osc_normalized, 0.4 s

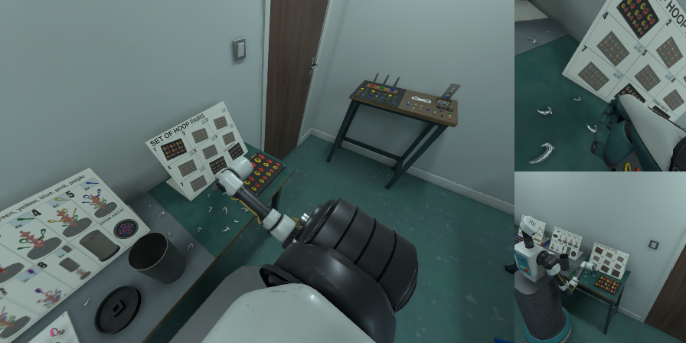R 466 -323 33, -1 -1 -100, 100 -2 -1, 4, tips 18 33 106, 18 61 108, 6 43 74, -10 40 66, -22 39 60. Base. Head -48 47. Camera 47 -64 664, 45 -51 -74, -75 -66 0

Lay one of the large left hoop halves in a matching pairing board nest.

[0.004, 0.000, -0.025, 0.005, -0.011, -0.004, 0.91, 0.000, 0.000, 0.000, 0.000, 0.000, 0.000, 0.000, 0.000, 0.000, 0.000, 0.000, 0.000, 0.000, 0.000, 0.000, 0.000, 0.000, 0.000, 0.000, 0.000]
